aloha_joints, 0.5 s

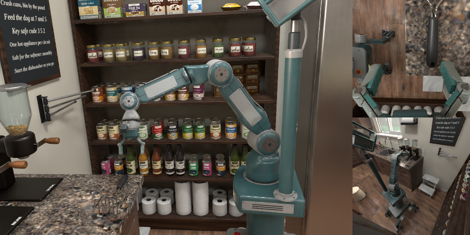R joints -23 28 82 19 67 -84, 518 276 125, -6 31 -95, 99 17 -1, 70. Base. Camera 99 1253 565, 23 -93 -28, -97 -22 -5
[-0.396, 0.480, 1.438, 0.340, 1.175, -1.470, 1.00, 0.000, 0.000, 0.000]

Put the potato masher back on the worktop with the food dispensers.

[-0.410, 0.444, 1.442, 0.285, 1.208, -1.436, 1.00, 0.000, 0.000, 0.000]
